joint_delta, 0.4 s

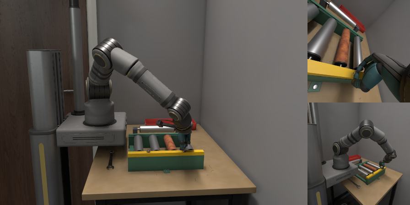R joints 79 50 45 100 4 49 -106, 410 -193 81, 1 0 -100, 52 85 0, 3, tips 15 27 91, 16 48 93, 5 37 53. Torso joints 580. Base. Camera 207 -1098 465, 9 97 -21, 100 -9 1

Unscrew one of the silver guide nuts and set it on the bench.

R325629497246274879187497t502517490i503483488m500500500 B500500500
